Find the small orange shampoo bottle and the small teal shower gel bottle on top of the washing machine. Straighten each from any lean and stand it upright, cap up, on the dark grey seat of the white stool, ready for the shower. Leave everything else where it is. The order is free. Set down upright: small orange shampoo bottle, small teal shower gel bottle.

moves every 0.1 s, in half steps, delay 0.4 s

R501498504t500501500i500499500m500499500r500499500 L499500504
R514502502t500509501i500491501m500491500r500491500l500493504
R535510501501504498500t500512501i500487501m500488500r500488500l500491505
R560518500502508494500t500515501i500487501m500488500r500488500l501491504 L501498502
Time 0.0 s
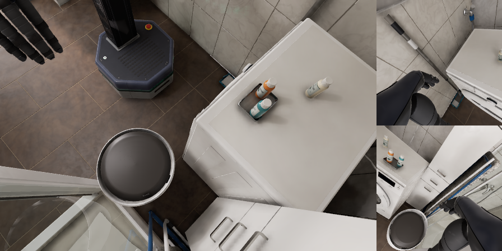C572 R438578315500600500570500429096t515488623i521606624m504606625r487607622l472604602e376587352 L561586392492599485405488471096t515512623i521394624m504394625r487393622l472396602e489586417

R579522499502510492500t500513500i500488500m500488500r500488500l501490504
R590526498504512493500t500511500i500490500m500488500r500488500l500492502
R594528497505514491500t500507500i500497500m500498500r500494500l500494501e547508482
R594530497506516487500t501522497i500490499m500495499r500496500l500496500
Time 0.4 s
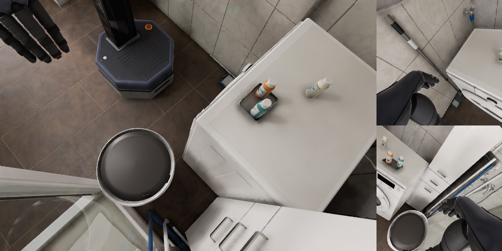C572 R446580315502600501568499427078t515501624i521592626m504594625r488594622l472595607e380588350 L561586392492599486405488471096t515512623i521394624m504394625r487393622l472396602e489586417

R592530499506518487500t500505500i500497500m500498500
R592530497506520487500t501515498i500490499m500491499r500499500
R594530497504520485500t499489501i500504500m500499500
R594530499504520485500
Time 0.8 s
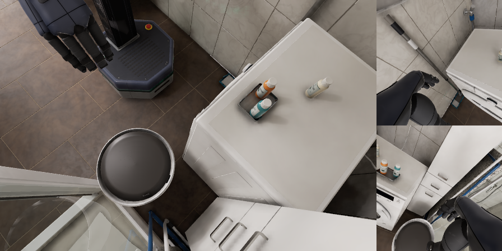C572 R467587314509599505560498420053t515516624i521582626m504586625r488584622l473586609e390590345 L561586392492599486405488471096t515512623i521394624m504394625r487393622l472396602e489586417

R592530499506522485500e560506494
R592532497506522485500t500496500
R592532499506522485500
R592532499506520485500
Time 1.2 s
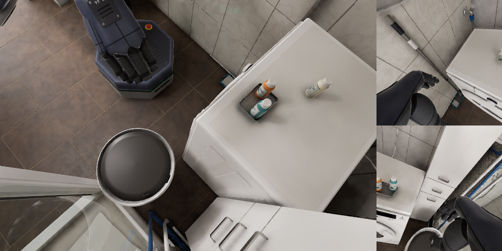C572 R488594313520598507547496412050t515516624i521580625m504581625r488583622l473585609e403593342 L561586392492599486405488471096t515512623i521394624m504394625r487393622l472396602e489586417

R592532499504520485500
R590536498504520487500e564512509
R590536498506520487500e571508514
R592534499506518487500e574508518
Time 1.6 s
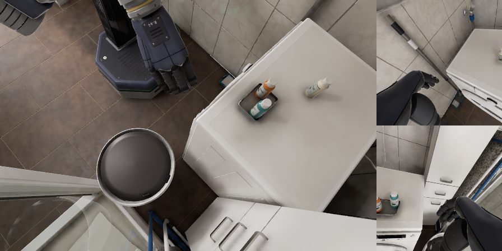C572 R509601311532594508532498405055t515512624i521582625m504582625r488583622l473585609e417595342 L561586392492599486405488471096t515512623i521394624m504394625r487393622l472396602e489586417

R592536499503516488500
R590538498503516488500
R587536499503514490500
R575532500502510492500
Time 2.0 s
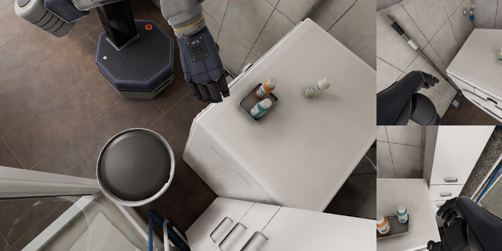C572 R530609310542590507517500402055t515512624i521582625m504582625r488583622l473585609e433597345 L561585392492599486405488471096t515512623i521394624m504394625r487393622l472396602e489585417

R558526500
R535516500
hold
hold
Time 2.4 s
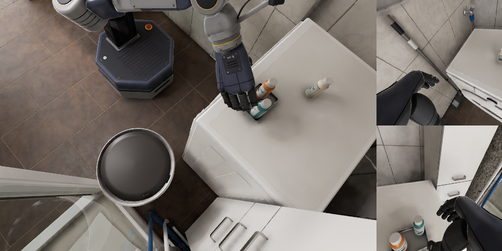C572 R549617309549587505508502400055t515512624i521582625m504582625r488583622l473585609e449599352 L561586392492599486405488471096t515512623i521394624m504394625r487393622l472396602e489586417

R496498501500502500500
hold
Rt500501500i500499500r500499500l500499500
R506508502499500498500t500502500r500495500l500495500
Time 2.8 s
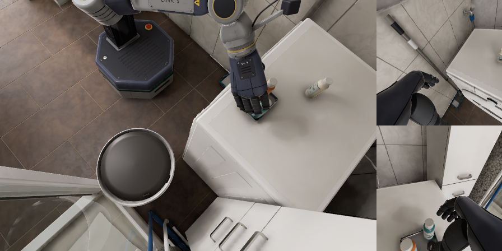C572 R554620309549587505507502400055t515512624i521582625m504582625r488583622l473585609e454599355 L561586392492599486405488471096t515512623i521394624m504394625r487393622l472396602e489586417

R513526499499500496500t501508500i500496500m500498500
R520544495502500494500t500504500i500496500m500496500
R524552494502500494500t500505500m500498500r500497500l500497500
R521548498t500510499i500494500m500497500
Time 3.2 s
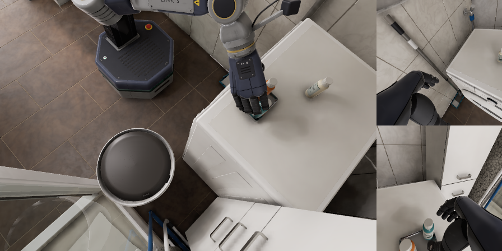C572 R554621309550587505506502400054t515512624i521582625m504582625r488581622l473583609e454599355 L561586392492599486405488471096t515512623i521394624m504394625r487393622l472396602e489586417

R515536500t500501500i500499500m500500501
R508518500t500507499i500495500m500497500
R502506501t500496500i500500501m500497500
Ri500501500
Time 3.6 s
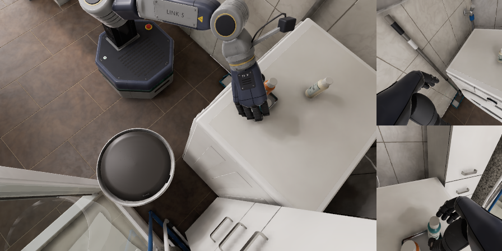C572 R559630307553585506507502400045t515518624i521578625m504579625r488577622l473579609e456603357 L561586392492599486405488471096t515512623i521394624m504394625r487393622l472396602e489586417

R497498503t500498501i500498500m500499500r500499500l500499500
Rt500509500i500489499m500492500r500490500l500491500
Rt500511500i500487500m500488500r500488500l500488500
Rt500510500i500495500m500488500r500489500l500489500
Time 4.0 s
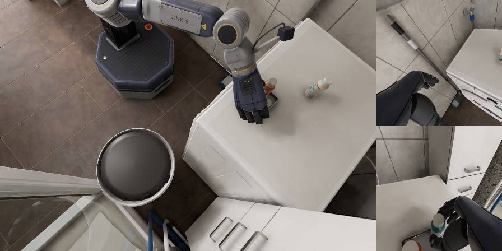C572 R561634307553585505507502400040t515521624i521575626m504576625r488576622l473578609e459604359 L561586392492599486405488471096t515512623i521394624m504394625r487393622l472396602e489586417

Rt500503499i500498499m500502500r500497500l500497500
Rt501512497i500495498m500502499
Rt501514495i499493497m500501498
R499494504t501512497i499492498m500498499
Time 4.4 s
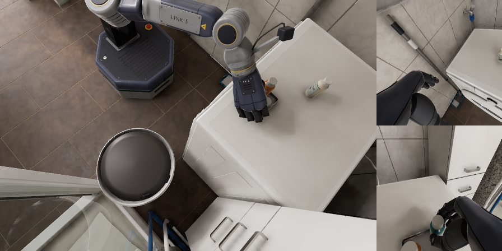C572 R561634307553585505506502400027t515525625i521567626m504567626r488565622l472567609e459605359 L561586392492599486405488471096t515512623i521394624m504394625r487393622l472396602e489586417

R499486504t501512497i499488498m500494499r500498500l500497500
R499478504
R498474501t502513497i500488497l500498500
R491462504500508500500t502515496m501496499e504474501
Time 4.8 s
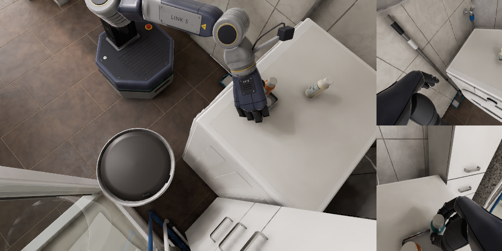C572 R561634307553585505506502400027t515528624i521569625m504570625r488565622l472567609e459604359 L561586392492599486405488471096t515512623i521394624m504394625r487393622l472396602e489586417

R484444506499518502500
R473438509497526503500t502516496
R461442514497528503500t502517495i499489497
R464460509499522502500t502518495i499488497m500496498
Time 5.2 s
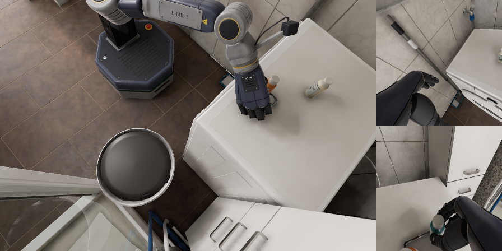C572 R560628307553585504504502400026t515527624i521568626m504568625r488563622l472564609e459601359 L561586392492599486405488471096t515512623i521394624m504394625r487393622l472396602e489586417

R482482503499510502500t502520494i499487496m500495498
L499500502
hold
R499500504
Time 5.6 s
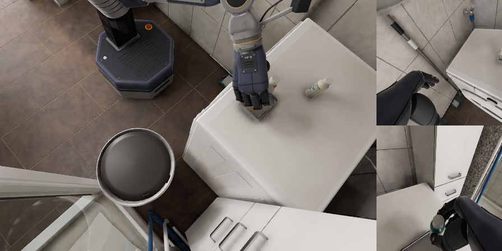C572 R554616308551586493486501401026t515527624i521568626m504568625r488563622l472564609e458595358 L561585392492599485405488471096t515512623i521394624m504394625r487393622l472396602e489586417

hold
R497498503
R496498505
R496498507
hold
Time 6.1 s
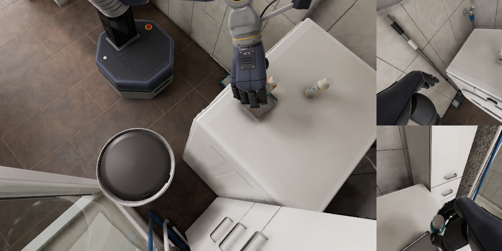C572 R553616308550586493485500401026t515527624i521568626m504568625r488563622l472564609e458595359 L561586392492599486405488471096t515512623i521394624m504394625r487393622l472396602e489586417

hold
R499498502
R496498501
R471496492500502500500
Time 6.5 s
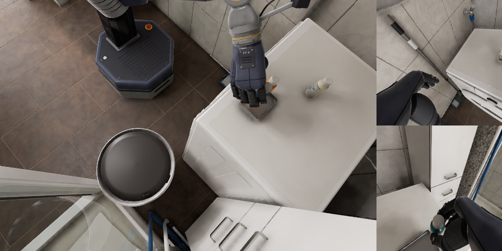C572 R553616309550586493485500401026t515527624i521568626m504568625r488563622l472564609e457595358 L561586392492599486405488471096t515512623i521394624m504394625r487393622l472396602e489586417

R443498482
R418500473500504500500e432512454
R403502467500504500500
R398508465501504502500
R400514466501506502500t503519494
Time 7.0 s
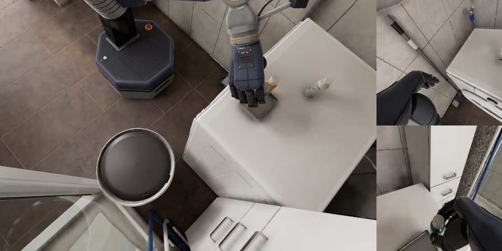C572 R549616307550586492484500401026t515527624i521568626m504568625r488563622l472564609e452597354 L561586392492599485405488471096t515512623i521394624m504394625r487393622l472396602e489586417

R403520467499508502500e417524477
R403530469499508502500e420526482
R407538470501508502500e424530489
R411546469501508502500e428538497
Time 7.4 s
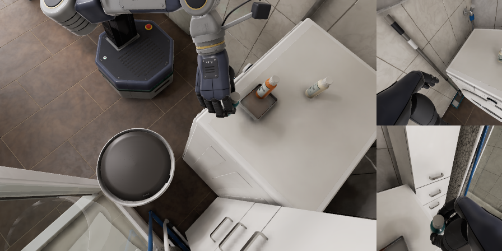C572 R531617301549586491481500402026t515527624i521568626m504568625r488563622l472564609e437600347 L561586392492599485405488471096t515512623i521394624m504394625r487393622l472396602e488586417

R416554472499508502500e431540502
R422564474499508502500e436544507
R430572476499508502500e445546512
R435580480501508502500e454546514
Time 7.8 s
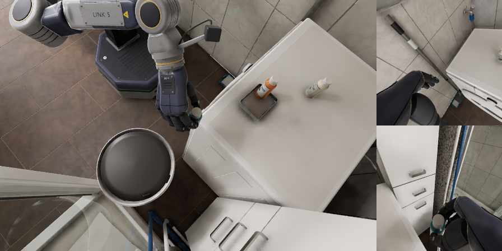C572 R509624293548587488475500403025t515528624i521568626m504568625r488563622l472564609e419606343 L561586392492599486405488471096t515512623i521394624m504394625r487393622l472396602e489586417

R445586482501508502500e462548518
R450590484499508502500e467548520
R458596488499508502500e476546520
R465598490499508502500e486548521
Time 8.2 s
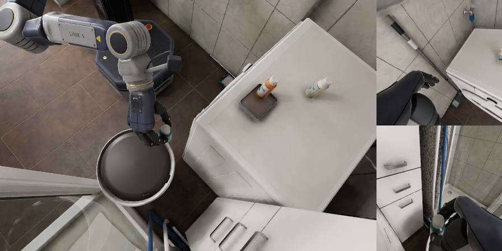C572 R492638286546587485469500405025t515528624i521568626m504568625r488563622l472564609e404616344 L561586392492599486405488471096t515512623i521394624m504394625r487393622l472396602e489586417

R471600492499508502500e494546523
R474602495499508502500e498544522
R480602497498506501500e504542522
R486604498498506501500e513540520
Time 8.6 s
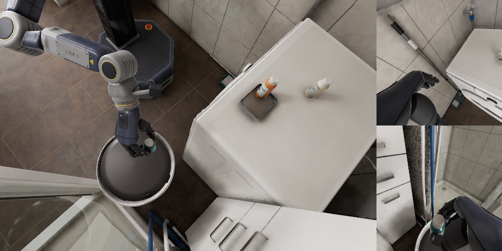C572 R481659282544588483463500407025t515528624i521568626m504568625r488563622l472564609e396626348 L561586392492599486405488471096t515512623i521394624m504394625r487393622l472396602e489586417

R490604499e517536519
R494604500500502500500e524536519
R496604501500502500500e531532517
R498600501e536528514
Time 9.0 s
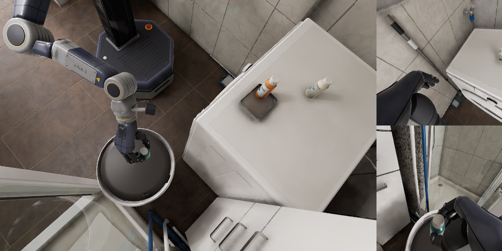C572 R475685280542589479458499409025t515528624i521568626m504568625r488563622l472564609e396638355 L561586392492599486405488471096t515512623i521394624m504394625r487393622l472396602e489586417

R499584502e536522512
R499564502e533516509
R499540502e526508505
R499524504
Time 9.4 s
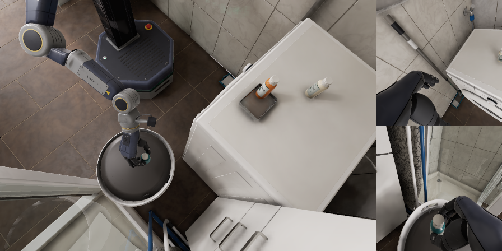C572 R473709279541589479457499410025t515528624i521568626m504568625r488563622l472564609e402646359 L561586392492599486405488471096t515512623i521394624m504394625r487393622l472396602e489586417

R499510504
R499500502
hold
hold
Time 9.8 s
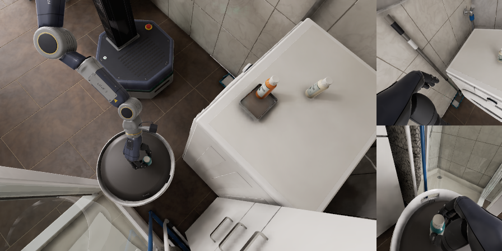C572 R473722279541589479457499410025t515528624i521568626m504568625r488563622l472564609e407648360 L561586392492599486405488471096t515512623i521394624m504394625r487393622l472396602e489586417

Rt502518495i500485496
hold
R500496500
R502494499
hold
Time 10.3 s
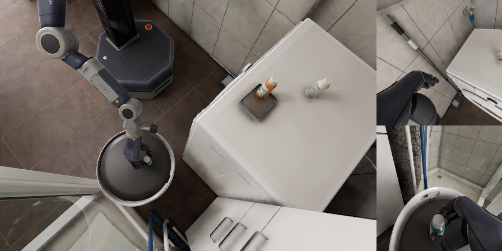C572 R473723279541589479456499410025t515528624i521568626m504568625r488563622l472564609e407648360 L561586392492599486405488471096t515512623i521394624m504394625r487393622l472396602e489586417

R499496502
hold
hold
R499504502
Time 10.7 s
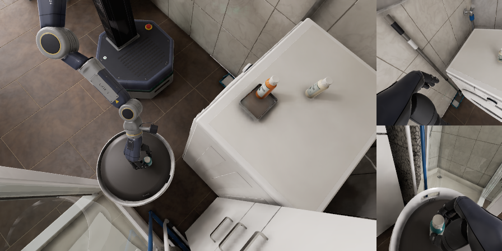C572 R474723279541589479457499410026t515527624i522568626m504568625r488563622l472564609e407648360 L561586392492599486405488471096t515512623i521394624m504394625r487393622l472396602e489586417

R499508502t501514496i499489497m500497499
Rt500505499i500496499m500499500
Rt500499500i500501500m500501500r500501500l500501500
Rt500498500i500502500m500502500r500503500l500503500
Rt500497500i500503500m500503500r500504500l500504500
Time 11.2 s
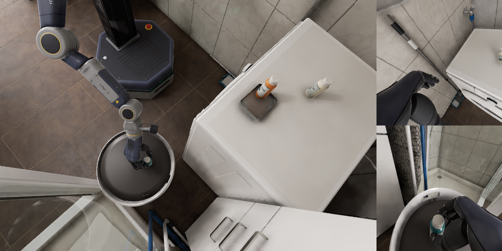C572 R474723279541589479456499410026t515527624i522568626m504568625r488563622l472564609e408648360 L561586392492599486405488471096t515512623i521394624m504394625r487393622l472396602e489586417

Rt500496500i500504500m500504500r500505500l500505500
Rt500493500i500505500m500505500r500511500l500511500
Ri499504500
R499498502t500497500
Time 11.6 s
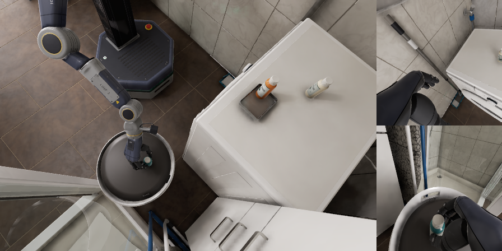C572 R473724279541589479456499410031t515525624i522570626m504571625r488565622l472567609e408648360 L561586392492599486405488471096t515512623i521394624m504394625r487393622l472396602e489586417

hold
R499494504t500497500i500503500m500503500r500503500l500504500
R492474506t500493500i500507500m500507500r500507500l500507500
R485448510
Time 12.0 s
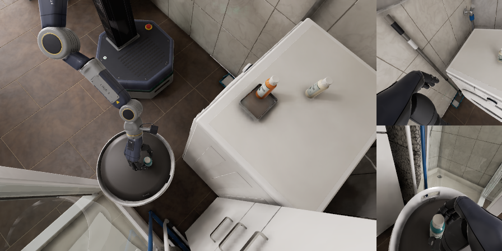C572 R473724279541589479456499410042t515518624i521576626m504575625r488576622l472577609e408648360 L561586392492599486405488471096t515512623i521394624m504394625r487393622l472396602e489586417

R482422512e450486494
R483404510e449478490
R487396509500496500500e456474488
R492394506500494500500e463468485
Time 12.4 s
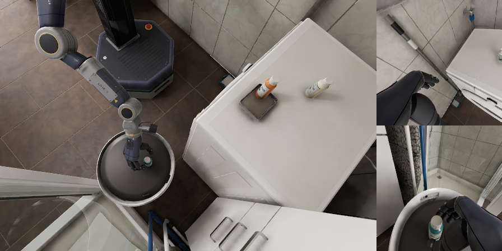C572 R472719280541589479456498410054t515513624i521581626m504581625r487582622l472584609e403648361 L561586392492599486405488471096t515512623i521394624m504394625r487393622l472396602e489586417

R497392503500494500500e472462482
R499390502500492500500e479458480
R501390502499490502500e481456478
R501392502499490502500e486454477
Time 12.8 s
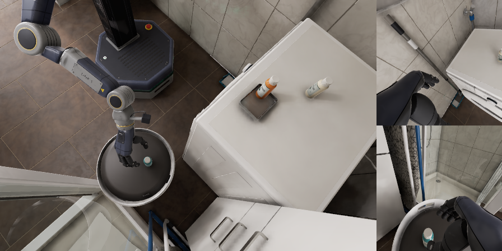C572 R469697281541589479458498409056t515512624i521582626m504582625r487583622l472584609e392643359 L561586392492599486405488471096t515512623i521394624m504394625r487393622l472396602e489586417

R501392502500490500500e488452478
R501390502498490499500e489450480
R509392507498488501500e498448479
R518394509499488502500e506446477
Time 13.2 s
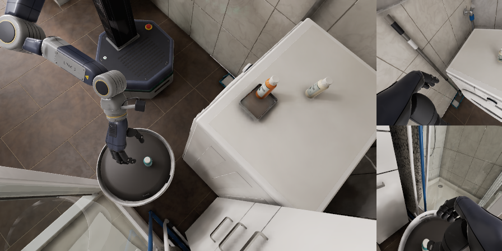C572 R469673282542589481464497407056t515512624i521582626m504582625r487583622l472584609e388633354 L561586392492599486405488471096t515512623i521394624m504394625r487393622l472396602e489586417

R533400517500488500500e519448476
R544406523498488499500e529450477
R556414530498488501500e539456478
R569426536499488502500e548454478
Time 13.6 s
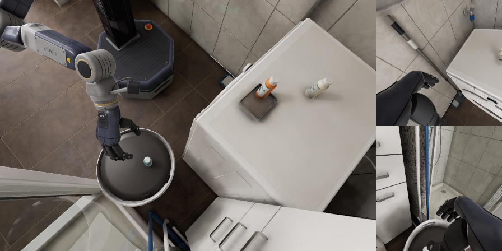C572 R471650282543589484472496404056t515512624i521582626m504582625r487583622l472584609e386622350 L561586392492599486405488471096t515512623i521394624m504394625r487393622l472396602e489586417

R578438540500488500500
R584448542498488499500
R589460546498488501500
R591468546498488501500e571472493
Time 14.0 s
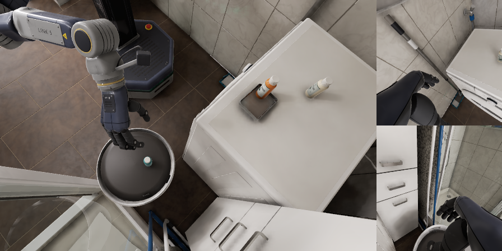C572 R483631289543589487481495402056t515512624i521582626m504582625r487583622l472584609e394611345 L561586392492599486405488471096t515512623i521394624m504394625r487393622l472396602e489586417

R592476549498488499500e571474497
R592482549498488499500e574482502
R594488549498488499500e583484507
R596492550498490501500e584488513
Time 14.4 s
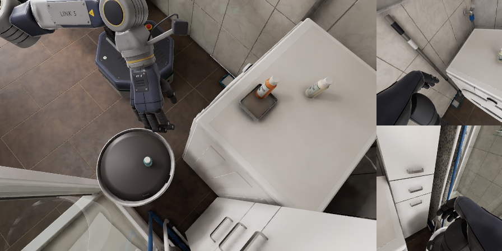C572 R503622298544589490490494401056t515512624i521582626m504582625r487583622l472584609e409604342 L561586392492599486405488471096t515512623i521394624m504394625r487393622l472396602e489586417

R596496550498490501500e586486518
R594498549498490499500e583488523
R594498549498492499500e583490531
R594500549500492500500e587492537
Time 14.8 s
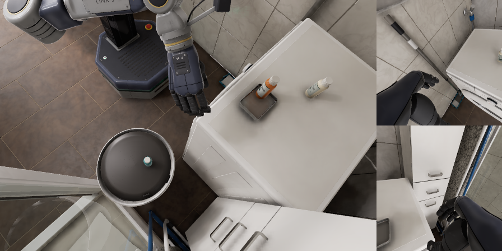C572 R524620308544590493499493400056t515512624i521582626m504582625r487583622l472584609e426601343 L561586392492599486405488471096t515512623i521394624m504394625r487393622l472396602e489586417

R592502551500494500500e585492545 Le500498500
R588502548498494499500e582488550
R574500539
R554498530
